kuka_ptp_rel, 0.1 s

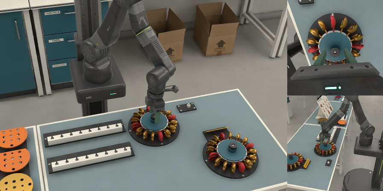R joints -33 37 97 0 46 121, 470 188 70, 0 0 -100, 100 3 0, 60. Torso joints 484. Base. Camera 1700 -256 1313, -72 23 -65, 27 96 3

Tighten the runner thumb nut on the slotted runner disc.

PTP_REL {A1 0.08, A2 -1.61, A3 -0.56, A4 0.00, A5 2.16, A6 -0.09}
